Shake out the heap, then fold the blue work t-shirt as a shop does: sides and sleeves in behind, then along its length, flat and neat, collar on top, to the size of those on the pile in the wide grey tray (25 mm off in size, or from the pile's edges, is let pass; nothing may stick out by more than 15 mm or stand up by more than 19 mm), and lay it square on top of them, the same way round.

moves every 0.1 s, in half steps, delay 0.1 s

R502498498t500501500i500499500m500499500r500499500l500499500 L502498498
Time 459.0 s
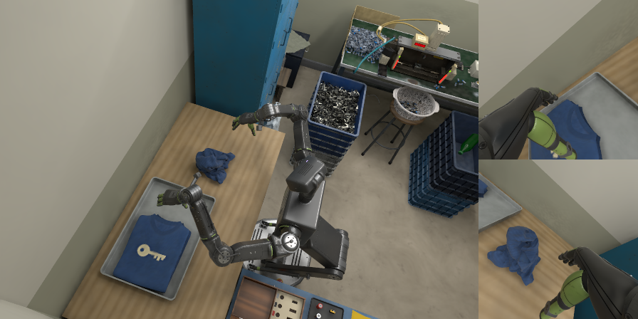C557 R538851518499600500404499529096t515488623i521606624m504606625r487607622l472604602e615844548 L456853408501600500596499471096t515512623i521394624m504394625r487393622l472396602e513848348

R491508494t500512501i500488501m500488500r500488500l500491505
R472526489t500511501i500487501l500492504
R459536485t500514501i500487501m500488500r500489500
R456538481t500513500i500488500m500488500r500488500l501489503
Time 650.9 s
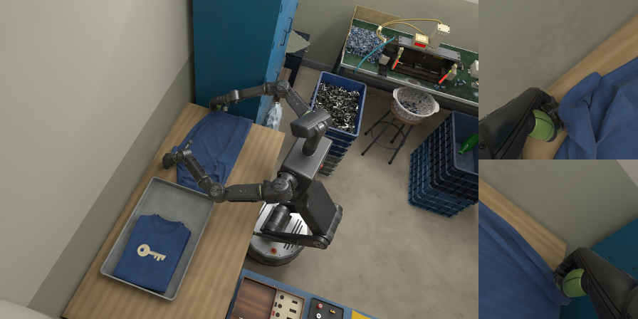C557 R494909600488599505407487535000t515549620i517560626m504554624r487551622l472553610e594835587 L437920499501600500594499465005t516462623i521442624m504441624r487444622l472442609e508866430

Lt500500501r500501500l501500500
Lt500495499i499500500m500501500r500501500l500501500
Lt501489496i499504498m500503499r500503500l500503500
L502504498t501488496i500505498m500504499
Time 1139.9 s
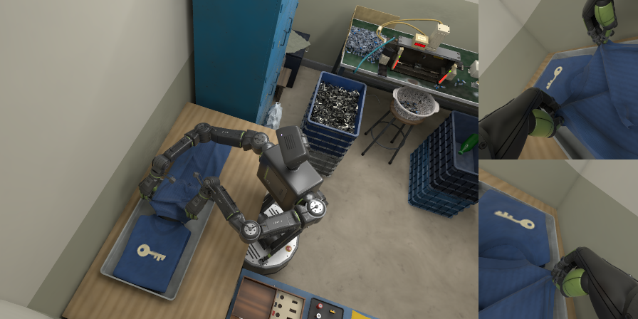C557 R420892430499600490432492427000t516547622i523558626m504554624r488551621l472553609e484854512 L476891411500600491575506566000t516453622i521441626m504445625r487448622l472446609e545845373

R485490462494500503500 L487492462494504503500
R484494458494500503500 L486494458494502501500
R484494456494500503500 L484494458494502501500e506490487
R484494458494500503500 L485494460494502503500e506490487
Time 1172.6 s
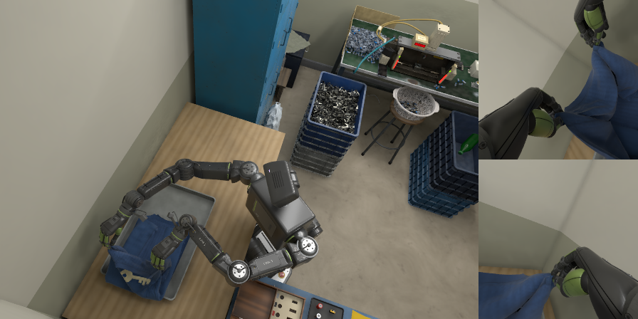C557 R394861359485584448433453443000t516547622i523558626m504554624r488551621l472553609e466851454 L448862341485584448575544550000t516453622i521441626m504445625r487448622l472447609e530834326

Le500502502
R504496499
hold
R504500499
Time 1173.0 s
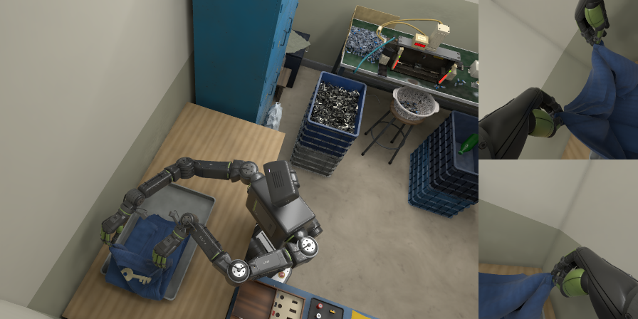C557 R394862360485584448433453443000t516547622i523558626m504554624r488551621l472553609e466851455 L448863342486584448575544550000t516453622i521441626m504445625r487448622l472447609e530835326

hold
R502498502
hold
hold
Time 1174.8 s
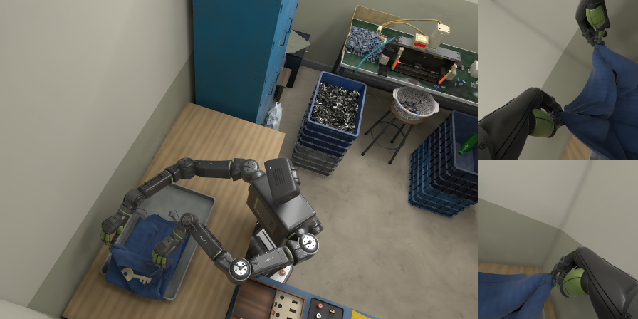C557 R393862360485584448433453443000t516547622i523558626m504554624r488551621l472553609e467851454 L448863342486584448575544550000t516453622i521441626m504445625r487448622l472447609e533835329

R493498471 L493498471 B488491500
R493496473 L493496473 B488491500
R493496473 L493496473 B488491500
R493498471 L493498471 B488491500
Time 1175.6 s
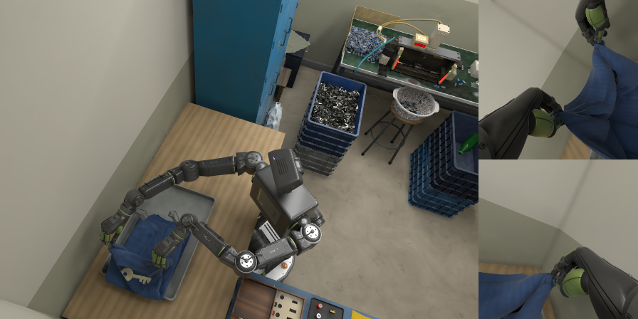C557 R393862360484584449433453443000t516547622i523558626m504554624r488551621l472553609e472848449 L448863342486584448575544550000t516453622i521441626m504445625r487448622l472447609e539836337

R496496480 L496498480 B492494500
R499496484 L497498482 B493495500
R500498488 L498498486 B495496500
L501498492 B497497500
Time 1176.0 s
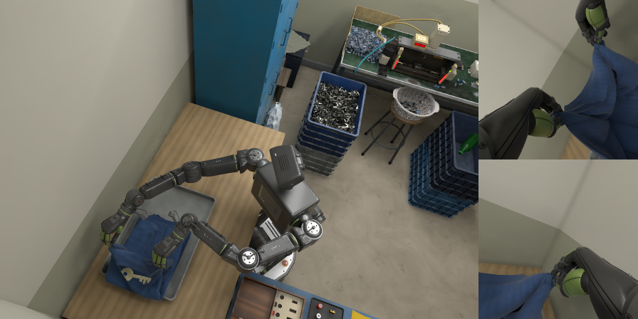C557 R393862360484584449433453443000t516547622i523558626m504554624r488551621l472553609e475846447 L448863342486584448575544550000t516453622i521441626m504445625r487448622l472447609e541836340

R504496497
hold
hold
L504496499
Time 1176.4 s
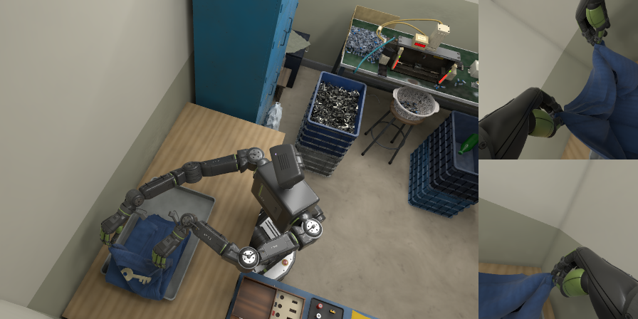C557 R393862360484584449433453443000t516547622i523558626m504554624r488551621l472553609e475846446 L448863342486584448575544550000t516453622i521441626m504445625r487448622l472447609e541836340

hold
hold
hold
hold
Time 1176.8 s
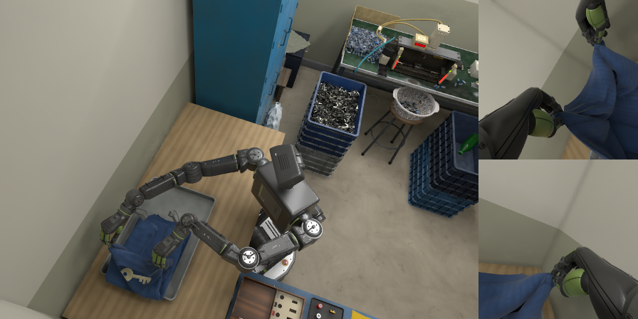C557 R393862360484584449433453443000t516547622i523558626m504554624r488551621l472553609e475846446 L448863342486584448575544550000t516453622i521441626m504445625r487448622l472447609e541836340

hold
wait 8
R510504512498500500500 L508506511
R516512522 L514514522498500500500
R519518529498500500500 L515518528496500503500
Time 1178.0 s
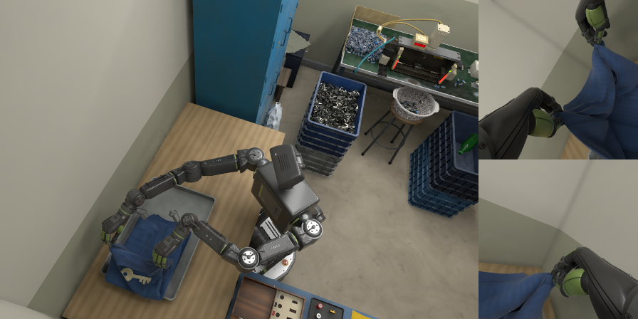C557 R394864362484584448433452444000t516547622i523558626m504554624r488551621l472553609e474849451 L449865344486584447575544550000t516453622i521441626m504445625r487448622l472447609e540837340

R521516527496500501500 L515518528496500503500
R519516525496500501500 L515520526
R518516523 L515520526498500500500
R519516525496500501500 L516518523
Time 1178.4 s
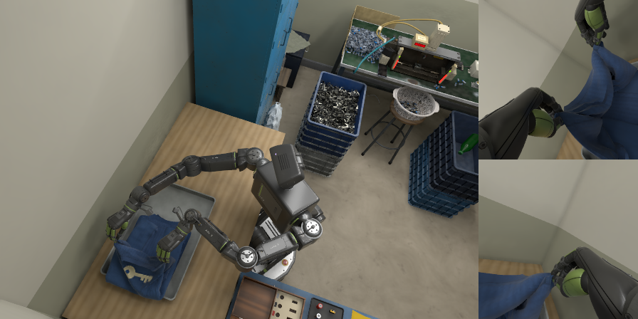C557 R397868368484583446433451445000t516547622i523558626m504554624r488551621l472553609e473854462 L451869350485582445574546549000t516453622i521441626m504445625r487448622l472447609e540840342

R519516525 L515518526498500500500
R517516525498498500500 L515518526496500501500
R515516526498498500500 L515516526
R513518526498500500500 L514516524498500502500
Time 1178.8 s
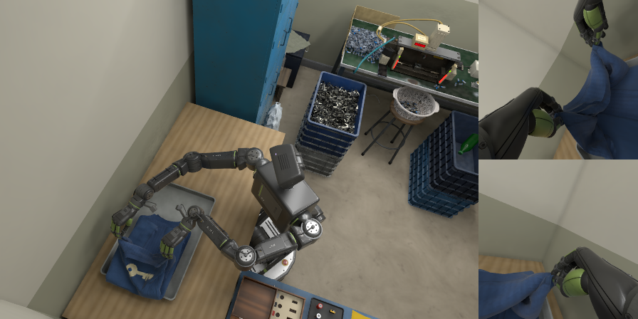C557 R400872374484581444433449446000t516547622i523558626m504554624r488551621l472553609e474858470 L454873356484581444574548547000t516453622i521441626m504445625r487448622l472447609e539842344

R512516524498500502500 L514516524
R515516526498500502500 L514516524498500500500
R515516526498500500500 L515516526
R513514526496500501500 L515516526498500500500e493504518
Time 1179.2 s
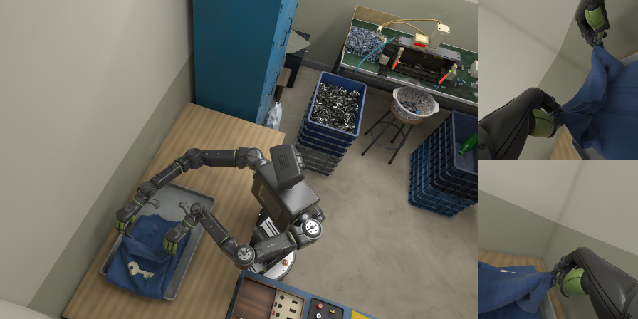C557 R402876379483580443434448447000t516547622i523558626m504554624r488551621l472553609e475861477 L456877362483580443574549547000t516453622i521441626m504445625r487448622l472447609e538845346

R512514524 L514514522498500500500
R511510514 L508506513
R507500503
hold
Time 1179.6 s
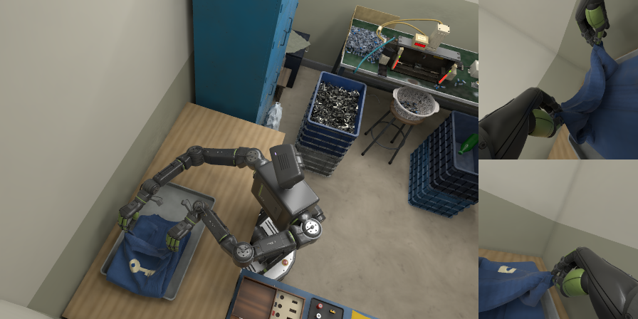C557 R403879383482579442434447447000t516547622i523558626m504554624r488551621l472553609e476863481 L458880365483580442574549546000t516453622i521441626m504445625r487448622l472447609e537845348

L504498497
L504498499
hold
hold
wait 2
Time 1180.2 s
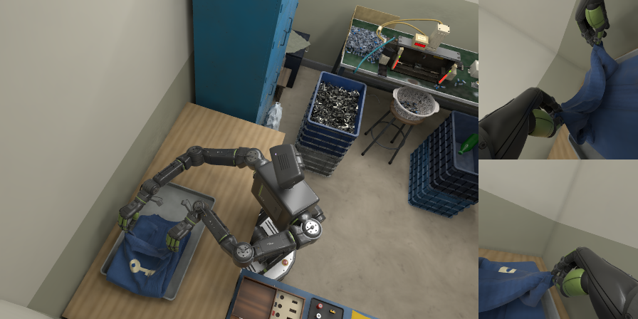C557 R403879383483579442434447447000t516547622i523558626m504554624r488551621l472553609e476863481 L458880365483580442574549546000t516453622i521441626m504445625r487448622l472447609e537845348

R500484490e496488489 L498486490498500502500
R496472478498500500500 L494472481
R493464473 L493466475498500502500
R493468475498500502500 L493468475498500500500
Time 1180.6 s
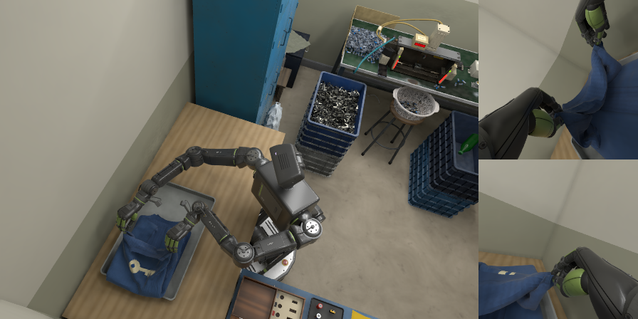C557 R402875379483579441434447448000t516547622i523558626m504554624r488551621l472553609e475861477 L456875361482579441573551546000t516453622i521441626m504445625r487448622l472447609e538843346

R494464477496500503500 L492468477496500501500
R494466479 L492468477
R496466476 L492468479496500503500
R495466474498500502500 L494466477
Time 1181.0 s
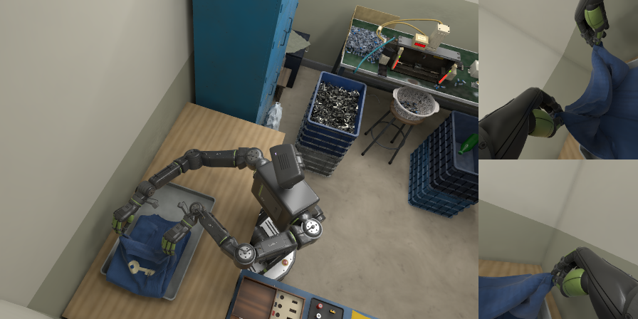C557 R400868374482578440434445448000t516547622i523558626m504554624r488551621l472553609e474858472 L454869356482577439573552545000t516453622i521441626m504445625r487448622l472447609e538840345

R496462476494500503500 L494462477496500503500
R496460478492502503500 L494458477494500503500
R496456478492502503500 L494456479492500503500
R496456478492500503500 L494456479492500503500
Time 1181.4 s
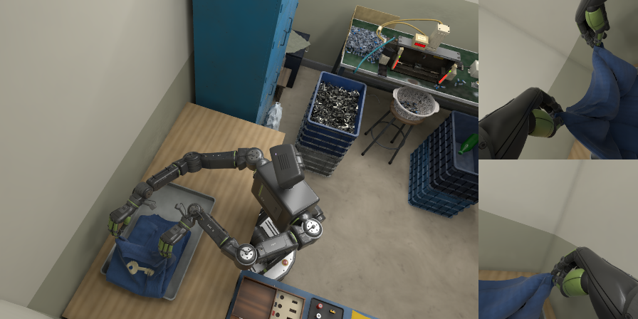C557 R398860369480575437435442451000t516547622i523558626m504554624r488551621l472553609e473855466 L452861351481575436572555542000t516453622i521441626m504445625r487448622l472447609e539836343

R496458478494500503500 L494456479492500503500
R496456478494500503500 L496456476492500503500e502474500
R498458478492500503500 L496456478492500503500
R498456478492500503500 L494456479492500503500
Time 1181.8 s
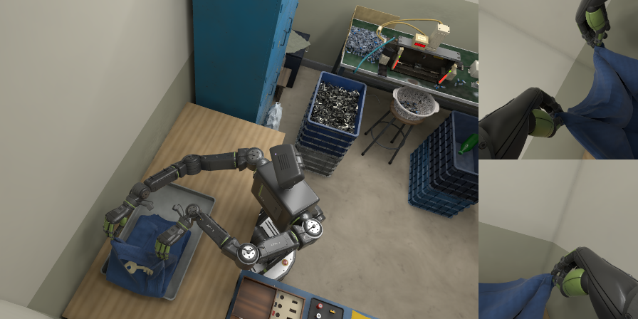C557 R396851364479571433436438454000t516547622i523558626m504554624r488551621l472553609e473852460 L450852346479570432571559539000t516453622i521441626m504445625r487448622l472447609e540831342

R496456478492500503500 L494456479494500501500
R498460480492500503500 L494458481494500501500
R500476488 L500472488
R503488495 L503490495498500502500
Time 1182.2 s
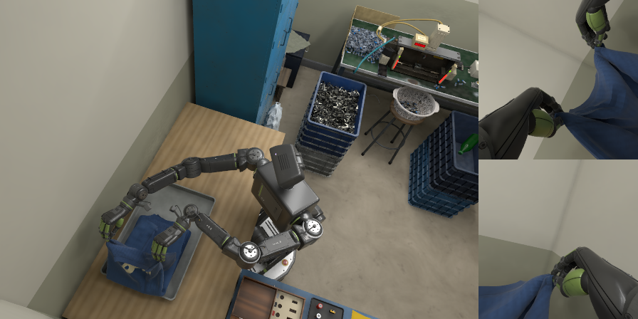C557 R395844360478568430438435457000t516547622i523558626m504554624r488551621l472553609e473849454 L448844342479568429570561537000t516453622i521441626m504445625r487448622l472447609e541827342

hold
hold
hold
hold
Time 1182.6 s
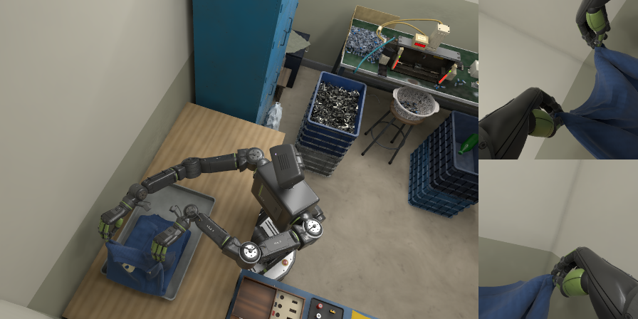C557 R395844360478568430438435457000t516547622i523558626m504554624r488551621l472553609e473849454 L448844343478567429570561537000t516453622i521441626m504445625r487448622l472447609e541827342

hold
hold
R506496501 B503502500
B512509500
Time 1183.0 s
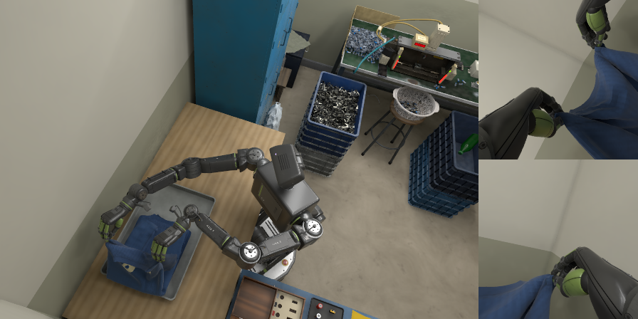C557 R395844360478568430438435457000t516547622i523558626m504554624r488551621l472553609e473849454 L448844342478567429570561537000t516453622i521441626m504445625r487448622l472447609e540827342

B524518500
R502502487 B533523500
B533523500
B524518500
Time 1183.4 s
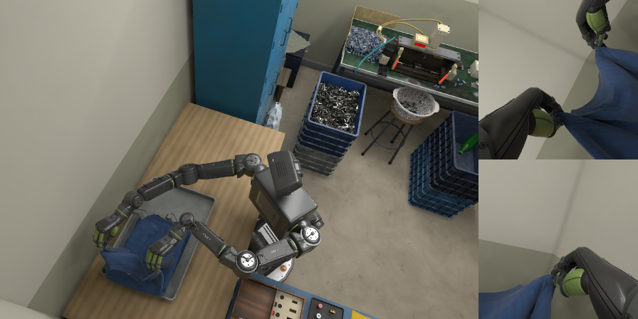C557 R390844344478568430437435457000t516547622i523558626m504554624r488551621l472553609e468849439 L443845327479568429570561537000t516453622i521441626m504445625r487448622l472447609e535828328

B511508500
hold
hold
hold
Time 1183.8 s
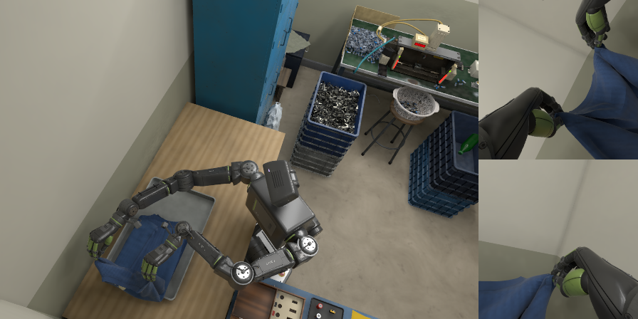C557 R389843344478567429438435457000t516547622i523558626m504554624r488551621l472553609e466849438 L442843326478567429570562536000t516453622i521441626m504445625r487448622l472447609e534827325

L496504489
hold
hold
hold
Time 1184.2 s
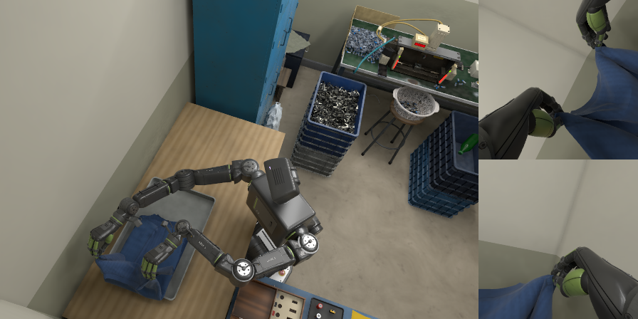C557 R388844341478568430437435457000t516547622i523558626m504554624r488551621l472553609e467849437 L441844324479567429570561537000t516453622i521441626m504445625r487448622l472447609e534828325

hold
hold
hold
hold
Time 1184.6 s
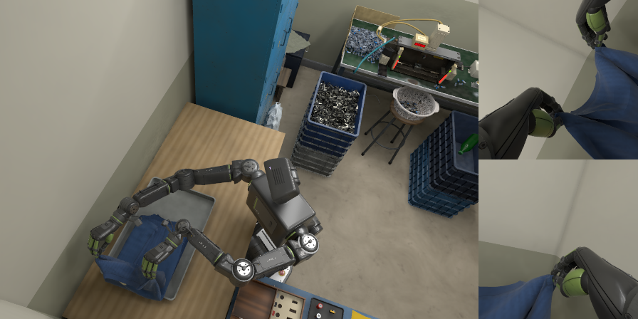C557 R388844343478568430437435457000t516547622i523558626m504554624r488551621l472553609e467849437 L442844326478567429570561537000t516453622i521441626m504445625r487448622l472447609e534827325

hold
hold
hold
hold
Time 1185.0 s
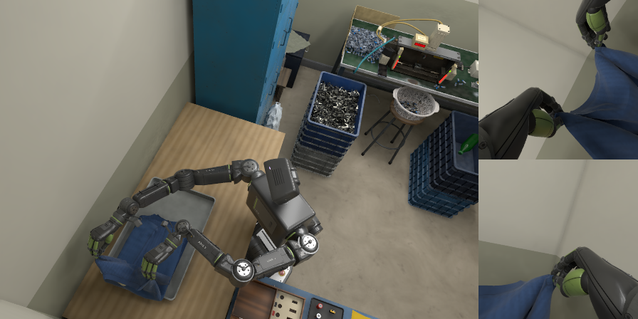C557 R388844342478568430437435457000t516547622i523558626m504554624r488551621l472553609e467849437 L441844325479567429570561537000t516453622i521441626m504445625r487448622l472447609e534827325

L504498499
hold
hold
hold
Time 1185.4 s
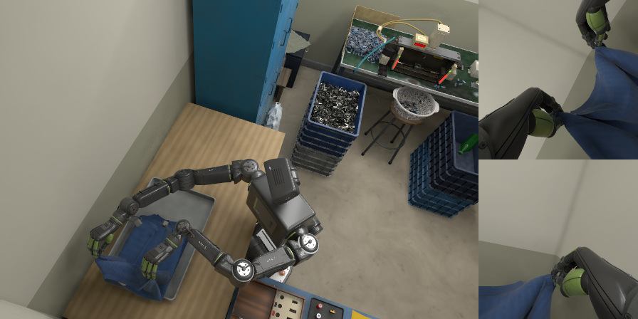C557 R388844342478568430437435457000t516547622i523558626m504554624r488551621l472553609e467849437 L441844325478567429570561537000t516453622i521441626m504445625r487448622l472447609e534828325

hold
hold
hold
hold
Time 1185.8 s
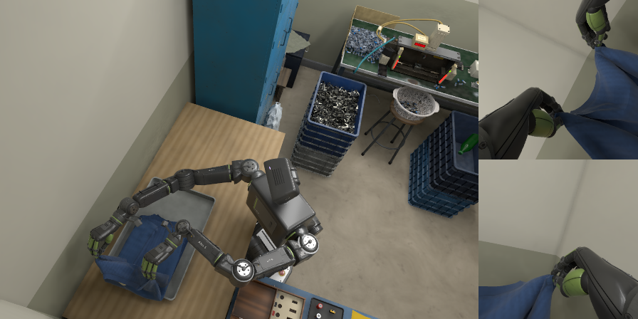C557 R388844342478568430437435457000t516547622i523558626m504554624r488551621l472553609e467849437 L442844325478567429570561537000t516453622i521441626m504445625r487448622l472447609e534828325

hold
hold
hold
hold
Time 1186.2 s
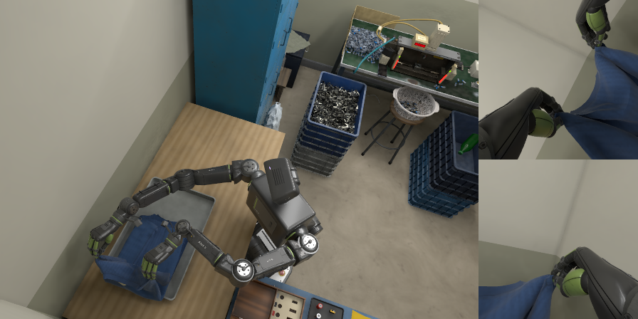C557 R388844342478568430437435457000t516547622i523558626m504554624r488551621l472553609e467849437 L441844325478567429570561537000t516453622i521441626m504445625r487448622l472447609e534828325

hold
hold
hold
hold
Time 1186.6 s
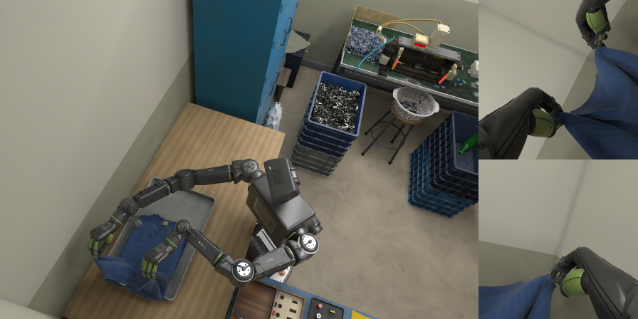C557 R388844342478568430437435457000t516547622i523558626m504554624r488551621l472553609e467849437 L441844325478567429570561537000t516453622i521441626m504445625r487448622l472447609e534828325

hold
hold
R503486491502500500500 L501488492502500500500
R501478484504500497500 L499478482506500499500
R502472479506502497500 L498472478506500499500
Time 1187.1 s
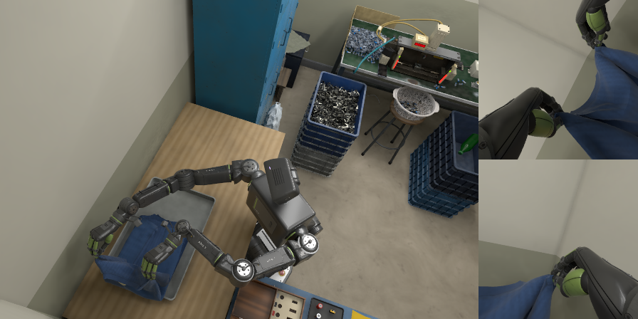C557 R388842341479568430437436456000t516547622i523558626m504554624r488551621l472553609e467846434 L441843324479568430570561537000t516453622i521441626m504445625r487448622l472447609e534827324

R502474479506502497500 L498474478506500499500
R500474480506502499500 L496474480506500497500
R499474482506502497500 L496474480506500497500
R499472482506502497500 L496474480506502499500
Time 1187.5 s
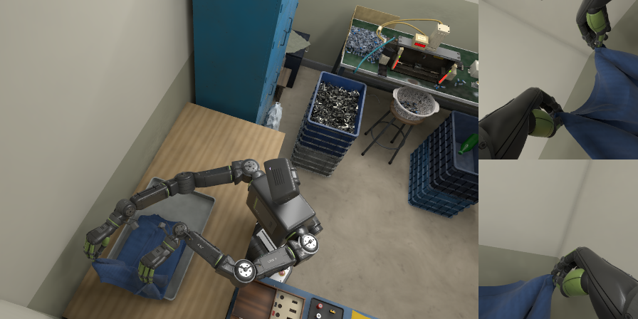C557 R387838337479572434435439454000t516547622i523558626m504554624r488551621l472553609e469839425 L440838319480572433571557540000t516453622i521441626m504445625r487448622l472447609e535824324

R501476484 L498476480504502499500
R504486489504500499500 L502484487502500500500
hold
hold
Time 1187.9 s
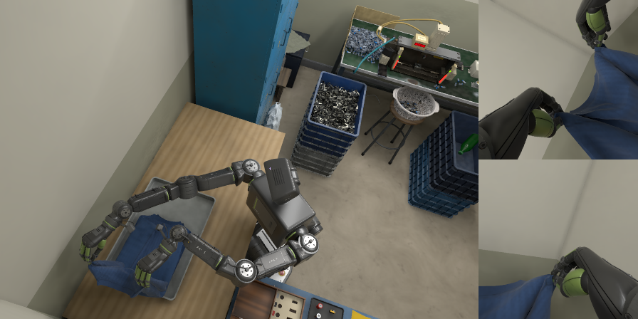C557 R386834334480574435434441453000t516547622i523558626m504554624r488551621l472553609e473831417 L439834316481574435572556541000t516453622i521441626m504445625r487448622l472447609e535823324

R507498505
hold
hold
hold
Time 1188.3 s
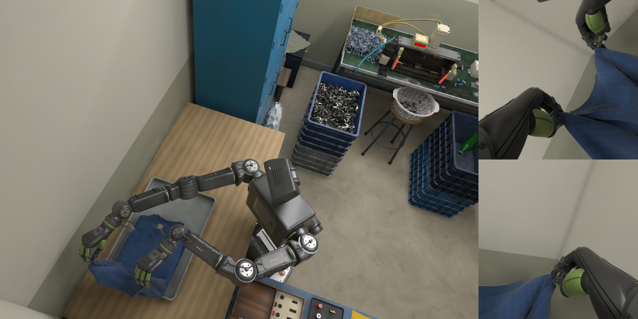C557 R386834334481574436434442453000t516547622i523558626m504554624r488551621l472553609e473831417 L439834317480573435572556541000t516453622i521441626m504445625r487448622l472447609e535823324

hold
L506496497
hold
L504498497
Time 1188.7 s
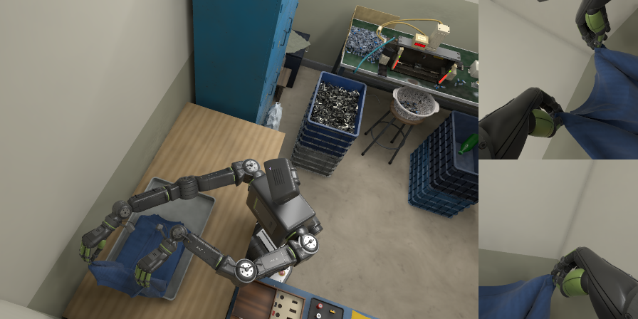C557 R386834334481574436434442453000t516547622i523558626m504554624r488551621l472553609e473831417 L439834316480573435572556541000t516453622i521441626m504445625r487448622l472447609e535823324

hold
L504498499
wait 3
R506498509498502500500 L496500509
R503500518496502499500 L489502518
R502502524496502499500 L484506525
